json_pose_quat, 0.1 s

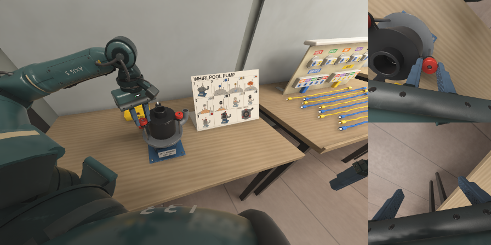R 383 -279 205, 0 0 -100, 0 100 0, 110. L 322 325 230, 0 0 -100, -93 37 0, 28. Base. Head 29 41. Camera 103 40 506, 66 36 -66, 48 -88 0
{"right": {"position": [0.383, -0.279, 0.205], "rotation": [0.000, 0.000, -1.000, 0.000], "gripper": 0.110}, "left": {"position": [0.322, 0.325, 0.230], "rotation": [0.002, -0.563, 0.827, 0.001], "gripper": 0.028}, "base": [0.000, 0.000, 0.000], "head": [0.498, 0.720]}

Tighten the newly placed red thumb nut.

{"left": {"rotation": [-0.002, -0.334, 0.943, 0.003], "gripper": 0.016}}
